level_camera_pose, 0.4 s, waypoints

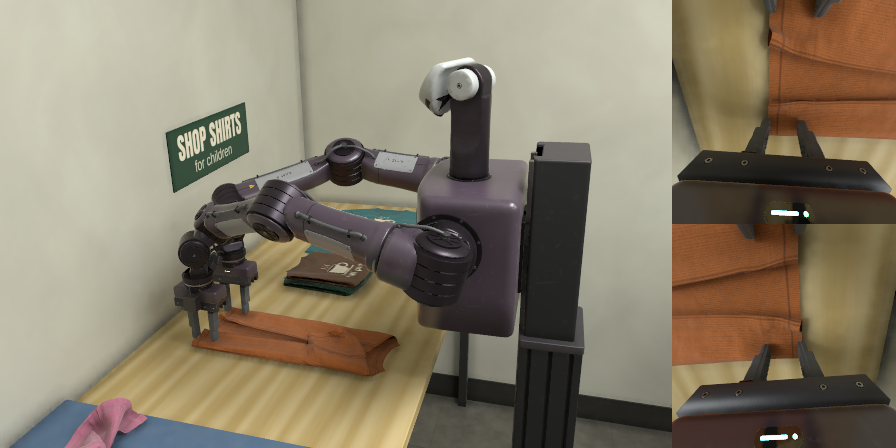R -273 732 1419, 0 100 -1, -93 0 36, 39. L -326 729 1290, 0 100 0, 93 0 -38, 38. Base. Camera 1539, -1 35 94, 100 4 0
R432683605500600499407500536039 L419682573500600500593500462038 B500500500

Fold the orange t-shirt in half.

R432686605 L419686572
